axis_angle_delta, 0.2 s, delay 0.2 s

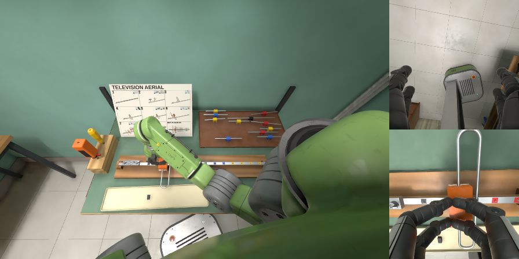R 431 -5 93, 2 2 -100, -42 -91 -3, 0, tips 18 -9 142, 18 4 141, -18 3 140, -18 -11 143. L 20 541 134, 0 0 -100, 96 -28 0, 126, tips 18 74 147, 18 -74 147, -18 -74 147, -18 74 147. Base. Head -25 55. Camera 97 -28 764, 52 -24 -82, -42 -91 0

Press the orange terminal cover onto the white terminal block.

right position: 0.0 0.0 0.0; rotation: -0.69 0.72 -0.02 0.1; thumb: 0.0 0.2 -0.1; index: 0.0 -0.3 -0.1; middle: 0.0 -0.1 -0.1; ring: 0.0 1.1 -0.4
left position: 0.0 0.0 0.0
base: 0.0 0.0 0.0
